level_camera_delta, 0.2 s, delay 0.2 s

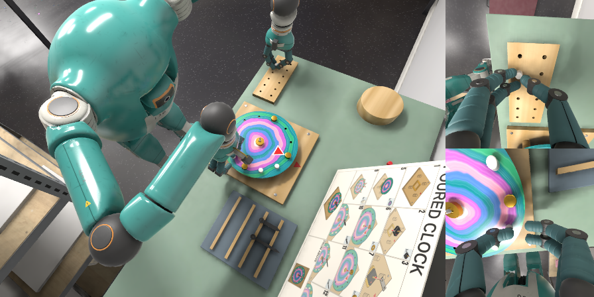R -48 693 285, 3 100 2, -61 3 -79, 16, tips 0 -17 131, 12 15 130, -12 16 130. L 117 712 645, -1 100 0, 85 1 -53, 1, tips 0 10 146, 12 -13 147, -12 -5 146. Base. Camera 1594, -9 90 42, 100 10 0

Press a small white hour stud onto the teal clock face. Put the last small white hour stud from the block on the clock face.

R473474474498494501505t500498501i500500500m500500500 L502479465500521500499t500495498i500506498m500500500 B500500500
